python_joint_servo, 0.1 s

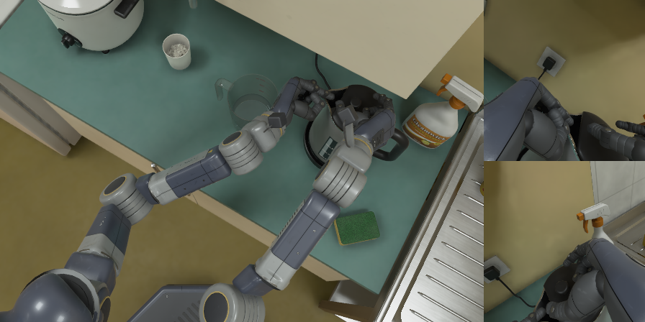R joints -49 80 51 51 -50 -51 58, 725 124 245, 43 66 -61, 84 -55 1, 41, tips 15 8 125, 15 85 126, 6 43 74, -10 40 66, -21 39 60. L joints 34 50 -51 89 5 -50 111, 707 182 207, 75 -58 -32, -61 -79 -2, 0, tips 21 -44 80, 18 -44 123, 6 -43 74, -10 -40 66, -23 -39 60. Torso joints 544. Camera 302 35 1089, 19 19 -96, 71 -71 0
right.servo_j([-0.850, 1.390, 0.893, 0.895, -0.866, -0.892, 1.018])
right.gripper.move(0.041)
right.move_thumb(0.015, 0.008, 0.125)
right.move_index(0.015, 0.085, 0.126)
right.move_middle(0.006, 0.043, 0.074)
right.move_ring(-0.010, 0.040, 0.066)
right.move_little(-0.021, 0.039, 0.060)
left.servo_j([0.594, 0.881, -0.897, 1.546, 0.095, -0.879, 1.940])
left.gripper.move(0.000)
left.move_thumb(0.021, -0.044, 0.080)
left.move_index(0.018, -0.044, 0.123)
left.move_middle(0.006, -0.043, 0.074)
left.move_ring(-0.010, -0.040, 0.066)
left.move_little(-0.023, -0.039, 0.060)
torso.move(0.544)

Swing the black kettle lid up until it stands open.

right.servo_j([-0.842, 1.395, 0.892, 0.878, -0.870, -0.888, 1.026])
right.move_index(0.016, 0.085, 0.126)
right.move_middle(0.006, 0.043, 0.075)
right.move_ring(-0.010, 0.040, 0.067)
left.servo_j([0.592, 0.867, -0.905, 1.520, 0.096, -0.875, 1.941])
left.move_index(0.015, -0.054, 0.126)
left.move_middle(0.006, -0.043, 0.075)
left.move_little(-0.022, -0.038, 0.060)
torso.move(0.543)
